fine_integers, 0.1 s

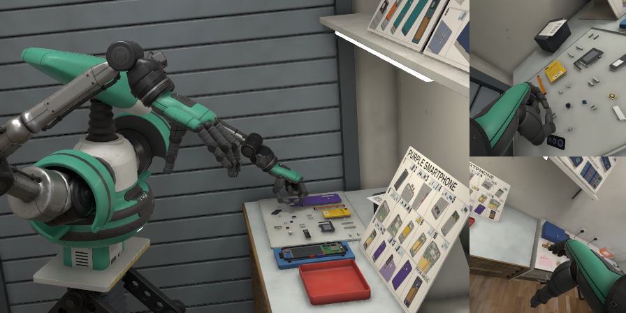R 415 -412 1301, 0 0 -100, 100 0 0, 96, tips 15 -12 123, 21 106 124, 4 106 125, -13 107 122, -28 104 102. L 366 557 881, 1 0 -100, -96 -28 -1, 3, tips 18 -34 106, 19 -58 108, 6 -45 65, -10 -41 58, -21 -40 53. Base. Camera 797 -1554 1650, -26 93 -27, 96 25 -9
41451,-41220,130101,-22201,-22197,27,9600,1493,-1203,12306,2112,10564,12424,394,10633,12533,-1255,10668,12163,-2813,10436,10223,36605,55678,88117,-25143,18815,-156,297,1802,-3372,10603,1875,-5849,10770,626,-4488,6510,-1016,-4114,5807,-2147,-4045,5281,0,0,0

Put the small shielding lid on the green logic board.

41466,-41282,130079,-22198,-22195,21,9600,1492,-1200,12307,2112,10562,12425,393,10631,12533,-1256,10666,12164,-2814,10435,10224,38500,52313,89702,-25182,18754,-171,0,1834,-3755,10406,1937,-5444,10567,626,-4438,6545,-995,-4093,5833,-2068,-4015,5326,0,-3,0
